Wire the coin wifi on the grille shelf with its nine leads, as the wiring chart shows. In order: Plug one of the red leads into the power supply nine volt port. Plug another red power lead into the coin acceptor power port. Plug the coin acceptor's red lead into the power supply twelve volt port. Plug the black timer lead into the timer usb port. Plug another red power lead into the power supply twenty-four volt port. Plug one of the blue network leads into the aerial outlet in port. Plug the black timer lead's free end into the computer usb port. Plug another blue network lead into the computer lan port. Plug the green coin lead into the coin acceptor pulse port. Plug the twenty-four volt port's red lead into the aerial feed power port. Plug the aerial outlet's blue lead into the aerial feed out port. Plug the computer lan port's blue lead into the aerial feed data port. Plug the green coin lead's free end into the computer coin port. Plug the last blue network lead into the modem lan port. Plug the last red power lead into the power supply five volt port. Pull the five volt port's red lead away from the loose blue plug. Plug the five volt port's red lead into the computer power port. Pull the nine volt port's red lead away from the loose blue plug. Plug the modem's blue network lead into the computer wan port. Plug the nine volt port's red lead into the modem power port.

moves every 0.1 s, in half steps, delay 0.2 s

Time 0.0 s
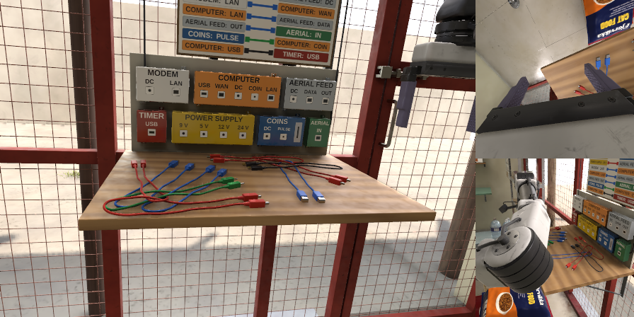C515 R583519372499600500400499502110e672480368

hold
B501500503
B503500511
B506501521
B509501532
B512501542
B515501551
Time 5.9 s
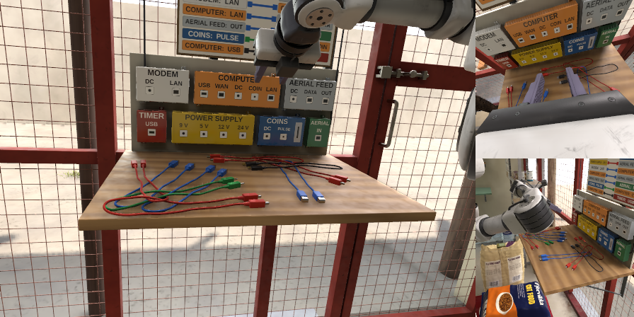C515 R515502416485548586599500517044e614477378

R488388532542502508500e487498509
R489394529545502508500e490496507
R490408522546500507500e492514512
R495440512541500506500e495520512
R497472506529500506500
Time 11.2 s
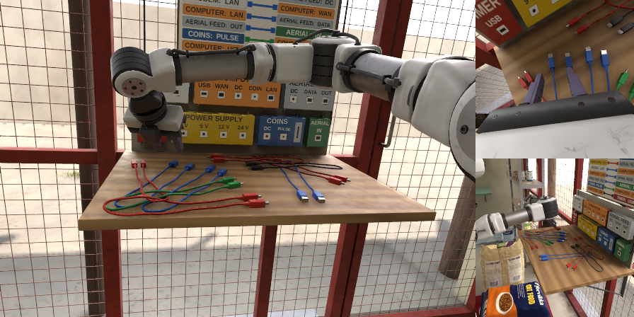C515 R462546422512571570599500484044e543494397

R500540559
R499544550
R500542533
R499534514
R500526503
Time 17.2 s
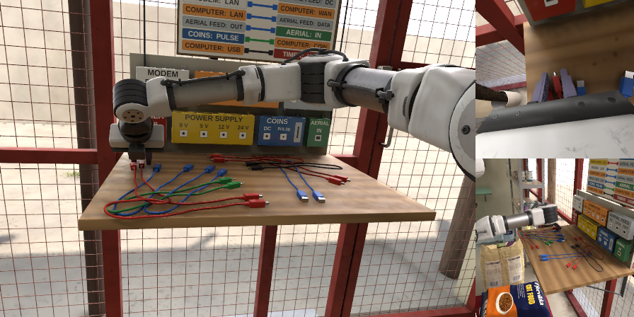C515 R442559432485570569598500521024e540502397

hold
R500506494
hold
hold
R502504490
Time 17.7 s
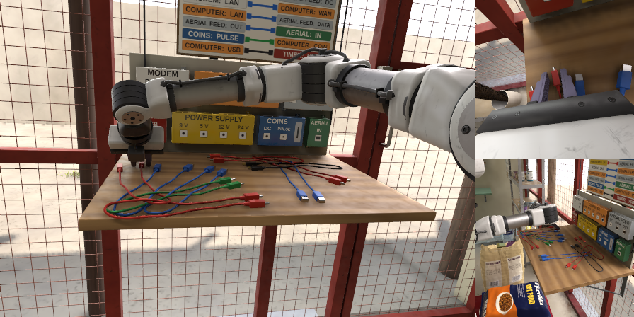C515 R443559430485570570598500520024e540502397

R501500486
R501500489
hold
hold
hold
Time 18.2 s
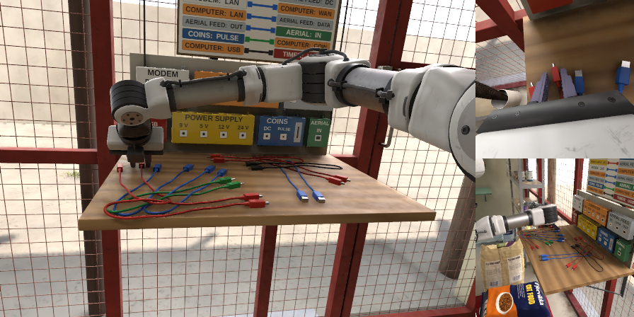C515 R443559428485570570598500521024e540502397

R500500500500500500476
hold
hold
hold
hold
hold
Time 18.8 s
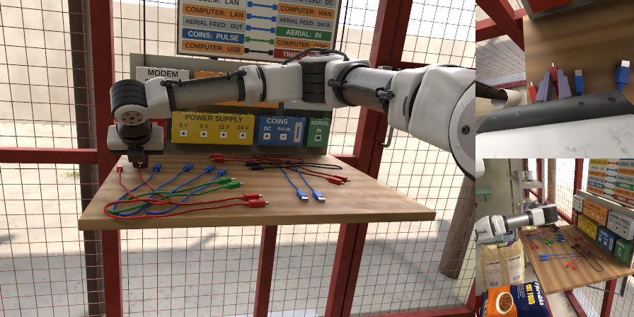C515 R443559428485571569598500521012e540502397

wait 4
R500490500
R500472500
R505452506
R516436515501502501500
R535434533503502500500e537458502
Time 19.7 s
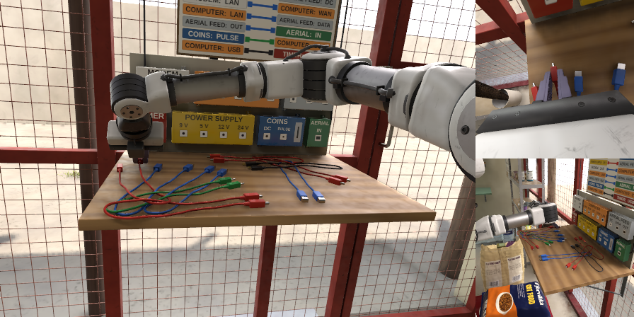C515 R443555428485571569598500521012e541500397

R561444555503502500500
R574454570503502500500
R578458575503502500500
R565478566503502500500
R543512553e535506503
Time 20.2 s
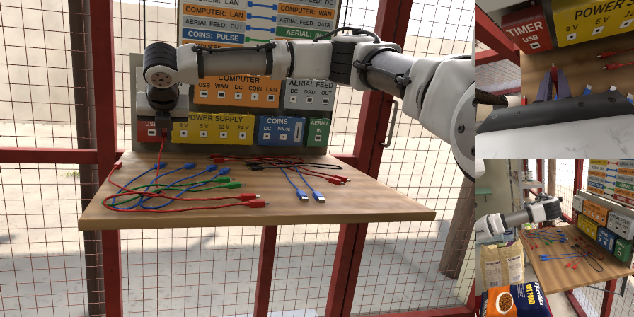C515 R457540441486569571598500519012e553492398

R521534538e514514504
R506538524e503516503
R499528511
R498514504
hold
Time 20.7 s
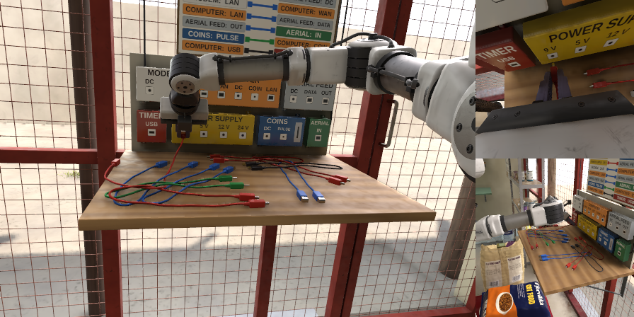C515 R465544452486568572598500519012e562493399

hold
hold
hold
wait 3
R501496507
R501492513
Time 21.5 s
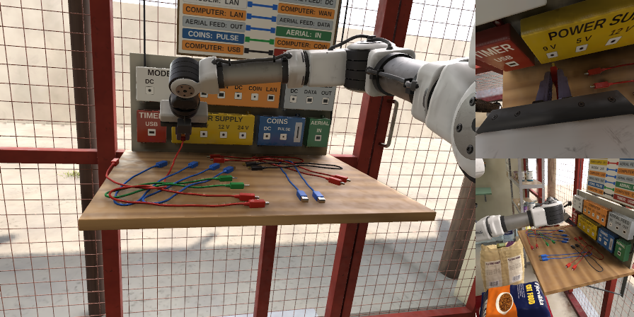C515 R465545452486568572598500519012e562494399

hold
R500498503
R500500508
R498500518
R496502522
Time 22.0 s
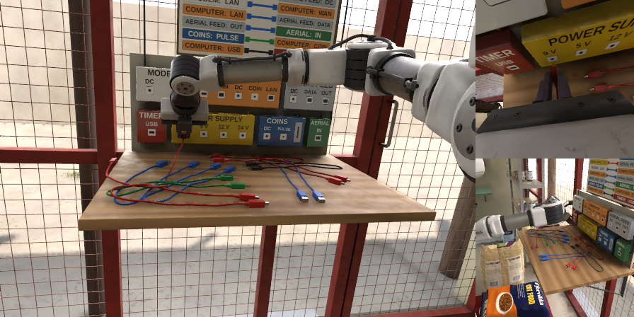C515 R465544454486568572598500519012e562494399

R496500520
R498498515
hold
hold
hold
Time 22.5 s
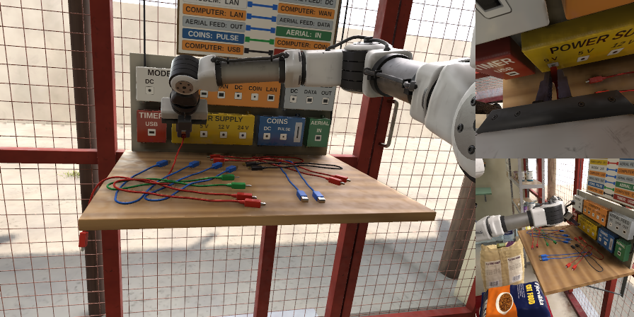C515 R464544458487569571598500519012e561495399

R498500513
R498500518
R498500521
R498500518
R498500518
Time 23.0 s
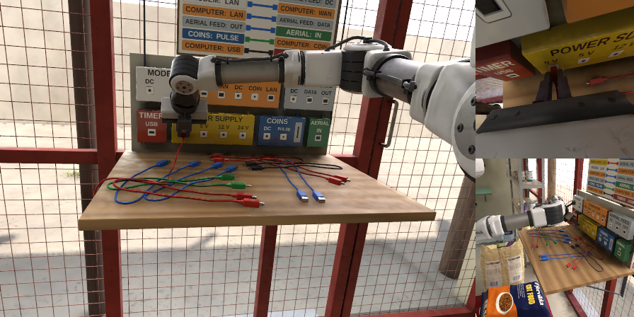C515 R464544459487569571598500519012e560495399

hold
hold
R500500508
R501498501
R503498500
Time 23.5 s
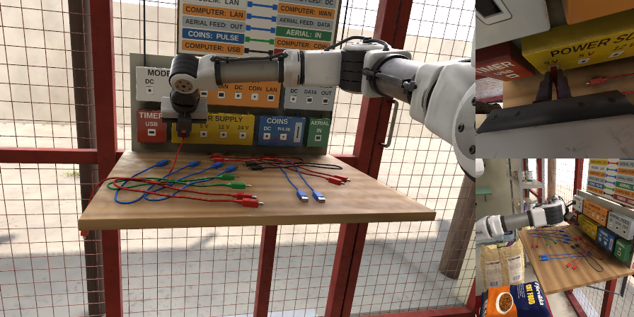C515 R464544459487570571598500519012e560495399

hold
hold
R501498501
hold
hold
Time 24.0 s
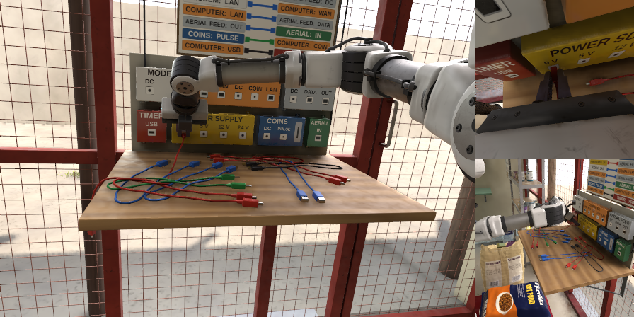C515 R464544459486568572598500519012e561495400

hold
hold
hold
hold
hold
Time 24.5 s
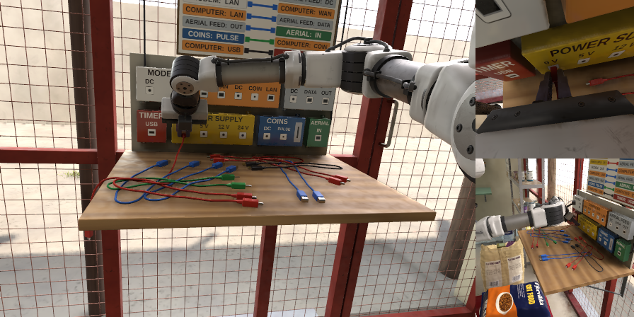C515 R464544459486568572598500519012e561495400

hold
hold
hold
hold
hold
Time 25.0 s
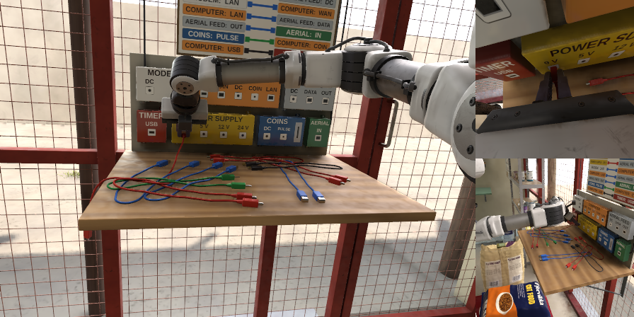C515 R464544459486568572598500519012e561495400

R503498500500502500532
hold
hold
hold
hold
hold
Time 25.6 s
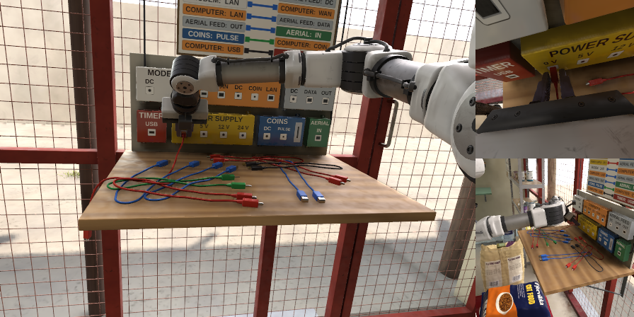C515 R464544459487568572598500518026e561495400

R499490493
R502474482
R506462473
R504460472
R502470479
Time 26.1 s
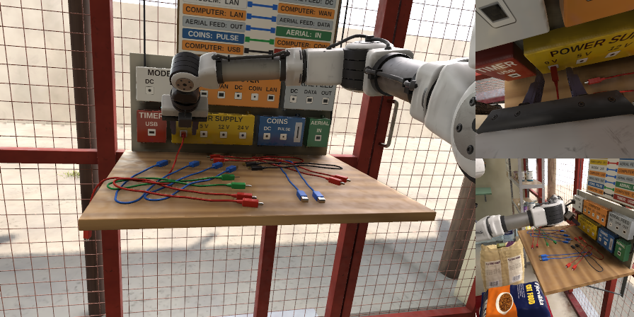C515 R464541457487568572598500518044e561494399

hold
R500498497500500500500
hold
hold
hold
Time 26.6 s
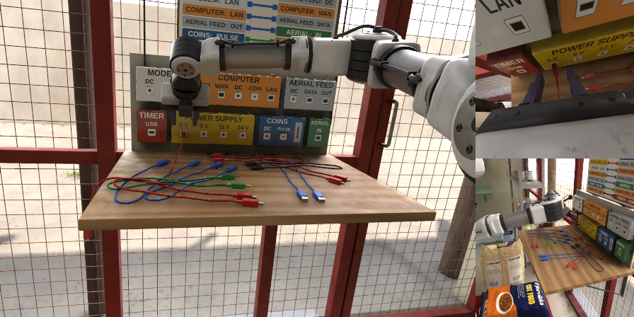C515 R465535453487568572598500518044e563490399

R500502500e500494500
Re500488500
Re499488501
Re499490501
Re500488503
R500502500e500486503
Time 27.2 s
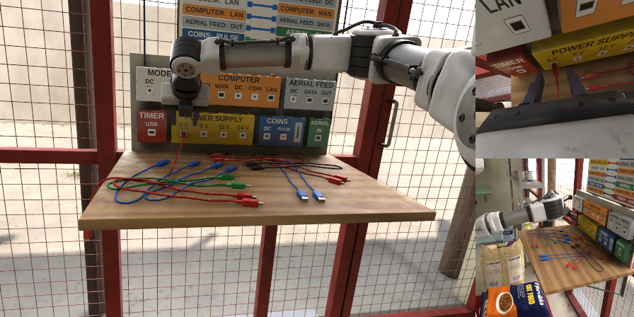C515 R465535453487568572598500518044e563488399

Re498482504
Re498482504
Re500480503
Re497482503
Re497482503
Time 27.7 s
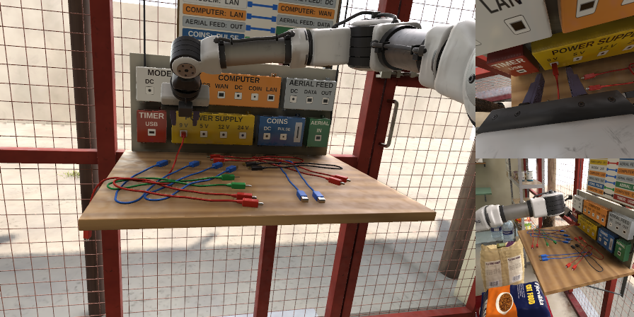C515 R465535453487568572598500518044e562484400

Re497480503
Re497482503
R500500500e497480503
Re497478503
Re496478501
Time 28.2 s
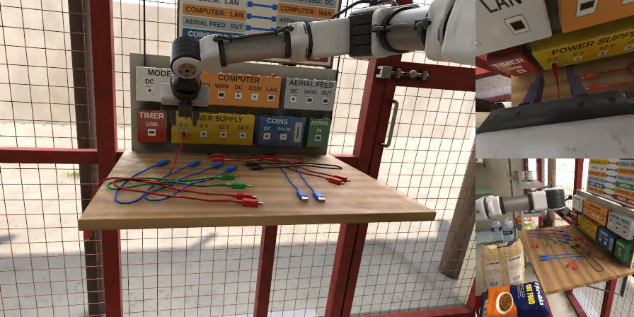C515 R465535453487568572598500518044e562479400

R499500499e496484501
Re496484501
hold
Re499488501
R500500500e500486500
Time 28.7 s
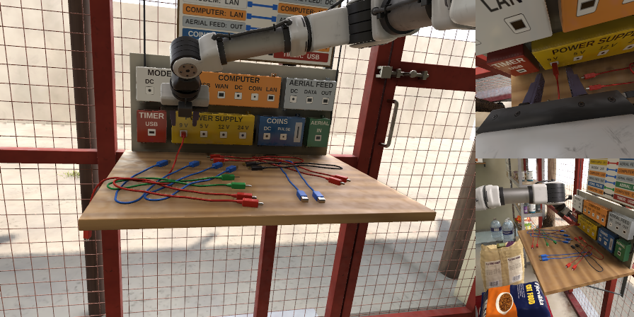C515 R465535453487568572598500518044e560474401

R500496500e499486501
Re500494500
R500498500
R500498500
hold
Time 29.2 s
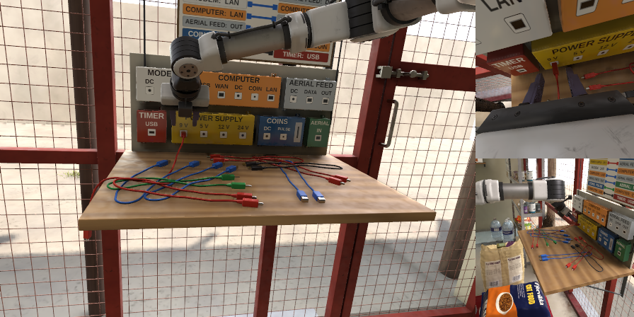C515 R465535453487568572598500518044e560471401

hold
R515504502500488500500
R534510505500474500500
R558516507499456499500
R572522505497438500500
R579526501497426500500e632462473
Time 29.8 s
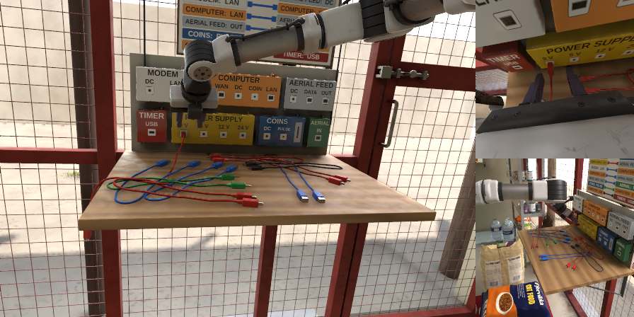C515 R470537453478568569595500531044e566471401

R578526497496422498500e599434470
R562520498496438498500e549424477
R545514499499458501500e509426486
R537516496499468499500e476418492
R534516496499472499500
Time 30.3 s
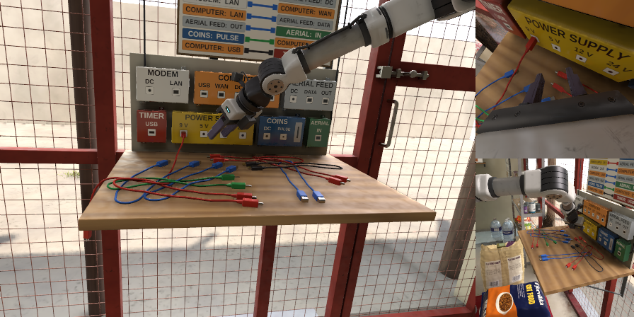C515 R489543453444570544561500579044e593459395

R535508503500474500500
R538502506500476500500e430432494
R532502503499478499500e478478496
R520508498e503502500
R506504497500496500500
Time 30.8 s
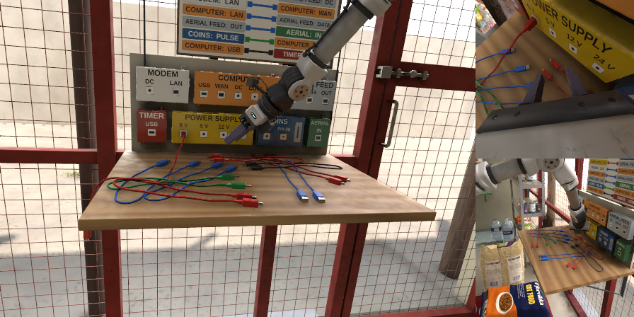C515 R498545454435570529540499592044e580438393

R499500499
hold
hold
hold
R486510505500500500493
R468520513500498500500
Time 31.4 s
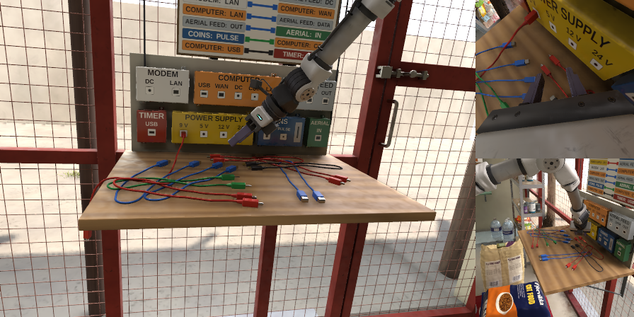C515 R500546454434570526536500593044e581439393

R449530519e464540519
R441536524500498500500e462552521
R451540520500498500500e469556520
R468540513e481550515
R484534506e495542510
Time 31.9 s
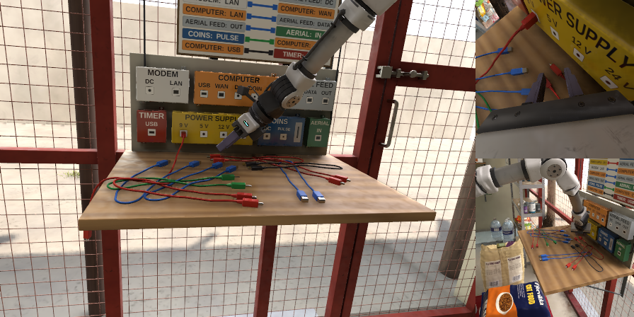C515 R490552457434571525535500594037e573447397

R496526501e503530506
R503522500e503518503
R504522499
hold
hold
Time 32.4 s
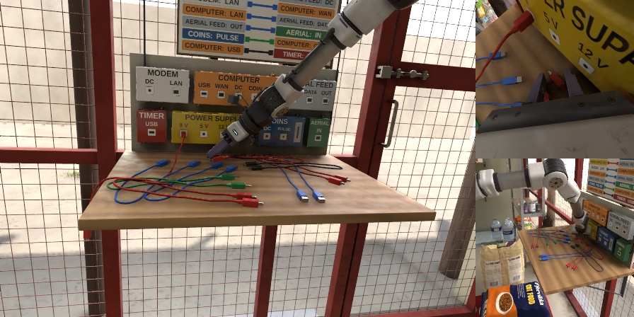C515 R485557459432570524534501594037e571455399

hold
hold
hold
hold
R504508499503498494493
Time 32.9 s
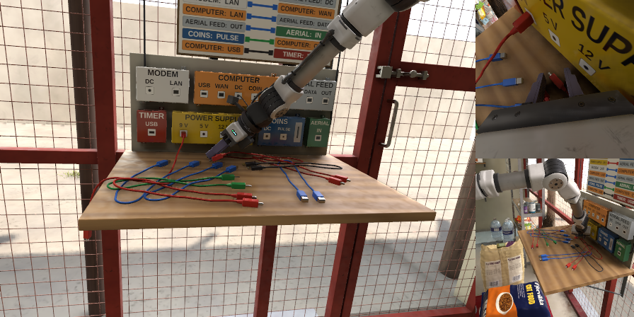C515 R485557459432569524535501594037e571455399

R501498501
R500496503502498496500
R501498501
R500504500
R500510500e507512502
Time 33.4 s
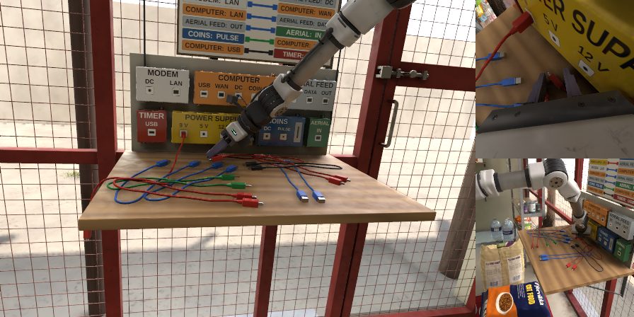C515 R485557460433570524534500594030e570454399

R500512500e506514503
R501512499e504512502
R501510499e501510501
Re499506501
hold
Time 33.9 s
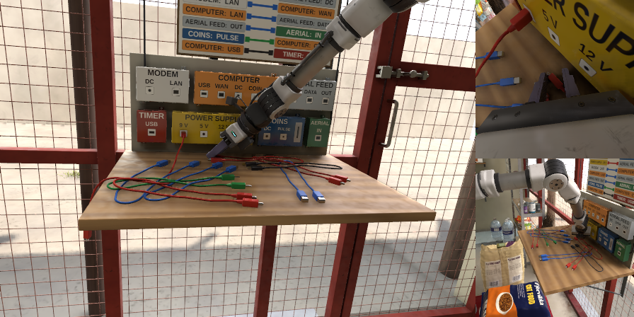C515 R485558460433570525534499594030e571456399

hold
R507504496
R513500491
R512498492
hold
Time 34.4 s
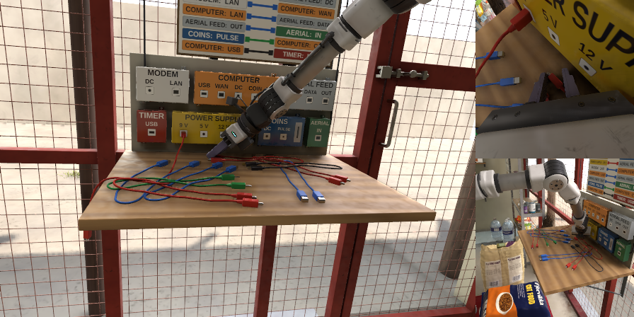C515 R485558460433570524534500594030e572456399

hold
hold
hold
hold
R501500499500500500470
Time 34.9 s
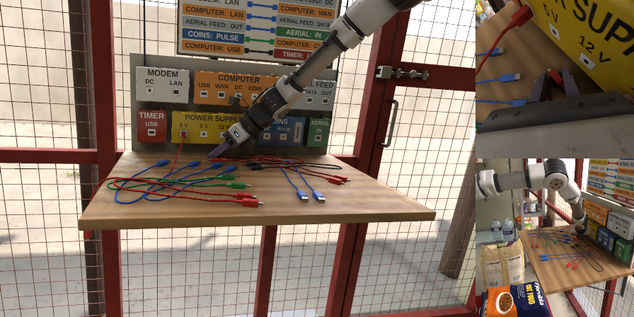C515 R486558459433571524534500594030e573455399

R500498497
hold
hold
hold
R501498501
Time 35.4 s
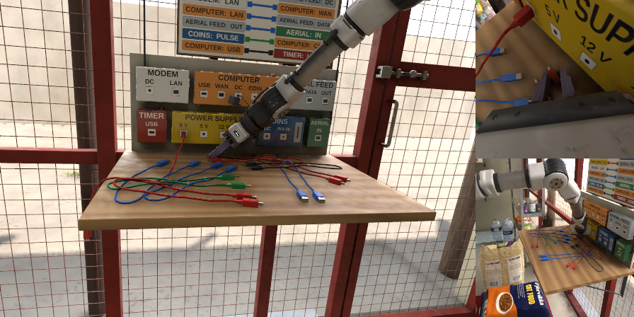C515 R486558458433571524534500594015e573455399

R501480501
R507458502500504500500
R531436504500522500500
R559428506501542501500
R586438509501564504500
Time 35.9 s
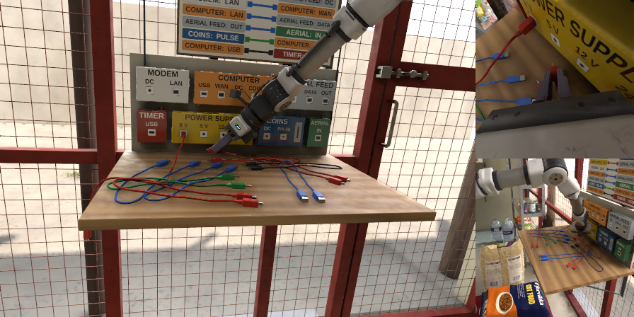C515 R488552459434571527537499593012e574451398

R603454509501582504500
R613460509503590503500e612536469
R613464509504588502500e585540475
R596490511503572500500
R571518516503552500500
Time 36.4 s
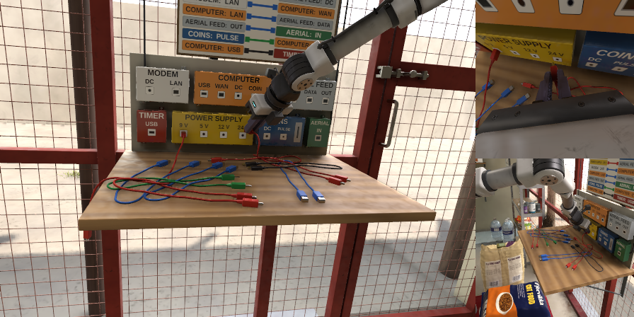C515 R514537460465569563587500549012e599447390

R536536519501528499500
R510540518
R500526508
hold
hold
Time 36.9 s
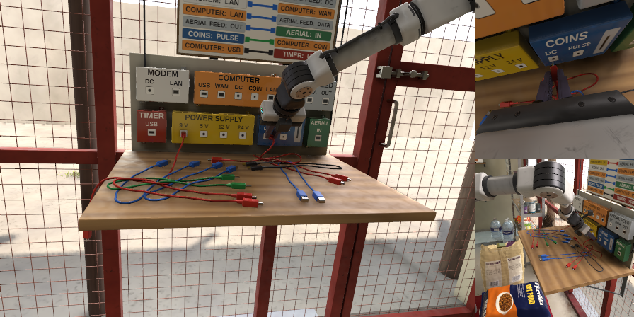C515 R526543465487568572598499518012e604456389

hold
hold
hold
hold
hold
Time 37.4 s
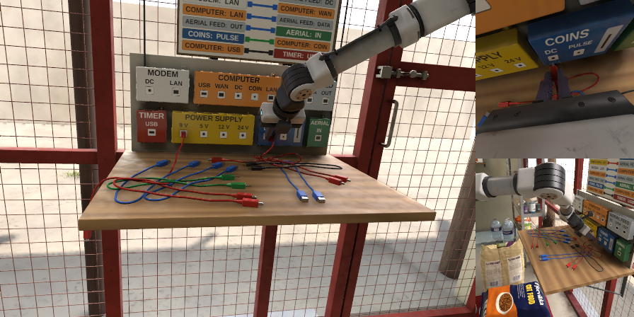C515 R526543464487568572598499519012e604457390

hold
hold
hold
hold
hold
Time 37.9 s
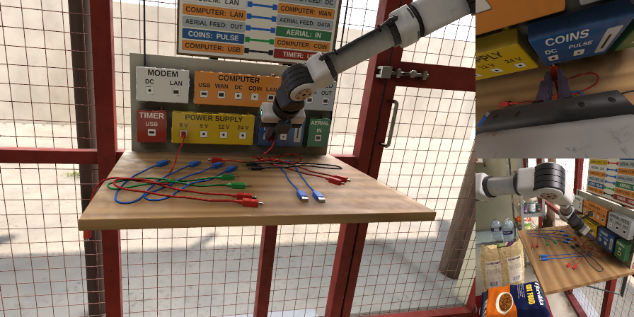C515 R526543464487568572598499519012e604457390

hold
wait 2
R501502504
R503504506
R499502511
R499500517
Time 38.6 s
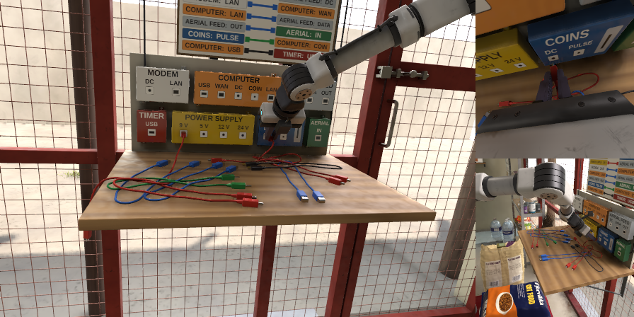C515 R526543465487568572598499519012e604457390

R496500520
R496502520
R498500515
R497500511501500501500
R498500510
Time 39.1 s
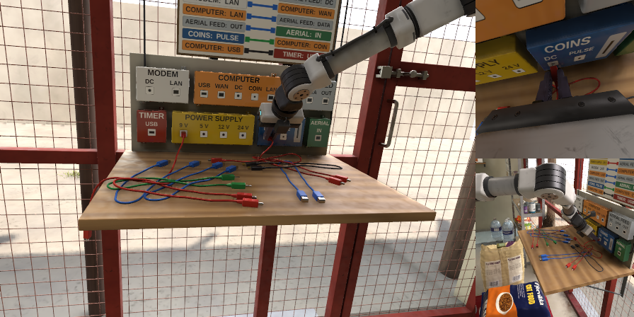C515 R526544468487568572598499518012e602457391

hold
hold
R498500513
R496500517
R496500520
R496500520
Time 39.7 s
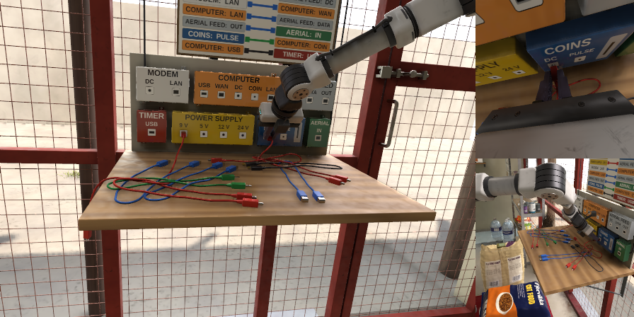C515 R526544469487569571598500518012e602457391

hold
hold
R498498507
R500498500
hold
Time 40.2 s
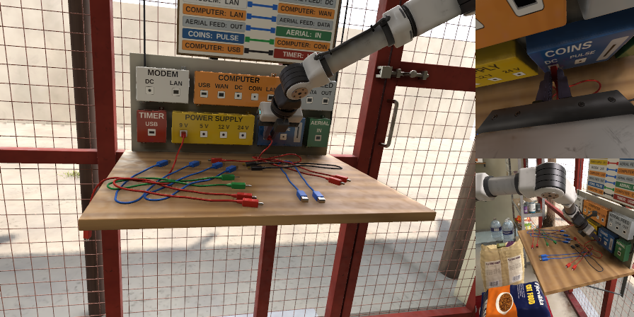C515 R526544470487569571598500518012e601457391

R500496500
hold
hold
R500496500503500500532
hold
hold
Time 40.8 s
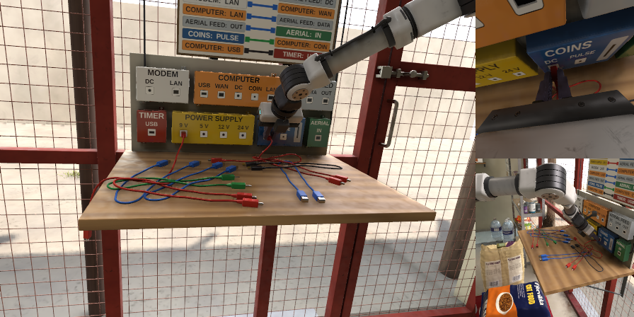C515 R526544470487569572598500518012e602457391

hold
hold
R501502499500500500500
hold
hold
